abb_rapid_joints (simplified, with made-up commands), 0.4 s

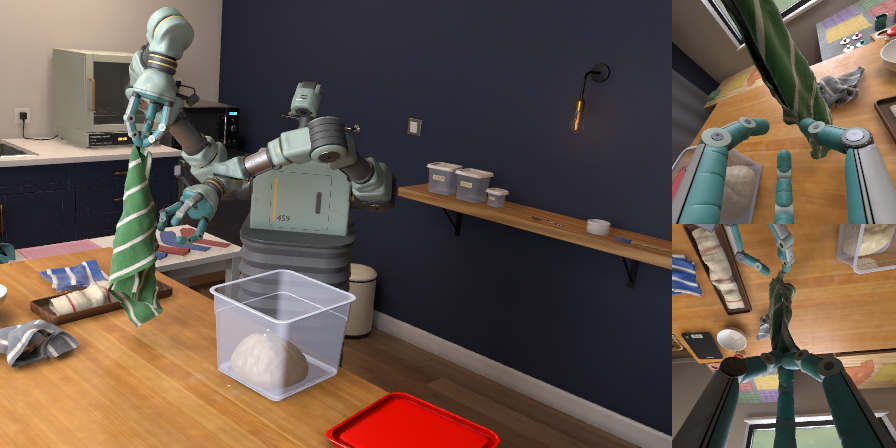R joints 142 31 -111 62 -129 147 135, 518 -324 1349, 18 -18 -97, 97 20 15, 0, tips 0 -9 145, 5 2 143, -5 6 144. L joints 123 -20 -103 103 -161 94 -2, 457 -269 1147, 85 -37 -39, -40 -92 0, 40, tips 0 29 146, 24 -14 146, -24 -14 146. Torso joints 364. Base. Camera 1942 76 1579, -97 1 -25, -1 100 9
T_ROB_R: MoveAbsJ [141.9,31.0,-111.5,61.9,-129.0,146.7,134.7], v10, fine, tool0;
T_ROB_R: g_MoveTo 0.0;
T_ROB_R: Set_thumb [0.0,-9.1,145.5];
T_ROB_R: Set_index [4.9,1.9,143.0];
T_ROB_R: Set_middle [-5.4,6.2,144.3];
T_ROB_L: MoveAbsJ [122.5,-20.4,-103.2,102.8,-160.8,94.0,-1.9], v10, fine, tool0;
T_ROB_L: g_MoveTo 40.0;
T_ROB_L: Set_thumb [0.0,28.7,146.3];
T_ROB_L: Set_index [24.0,-13.7,146.3];
T_ROB_L: Set_middle [-24.1,-13.7,146.2];
Set_torso [364.0];
Set_base [0.0,0.0,0.0];

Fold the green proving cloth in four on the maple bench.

T_ROB_R: Set_thumb [0.0,-0.7,141.3];
T_ROB_R: Set_index [-2.5,-1.3,138.9];
T_ROB_R: Set_middle [3.2,-1.5,138.3];
T_ROB_L: MoveAbsJ [119.0,-21.7,-104.4,96.6,-159.9,90.1,-4.2], v80, fine, tool0;
T_ROB_L: g_MoveTo 38.3;
T_ROB_L: Set_thumb [0.0,27.4,146.9];
T_ROB_L: Set_index [23.7,-13.6,146.7];
T_ROB_L: Set_middle [-23.8,-13.5,146.6];
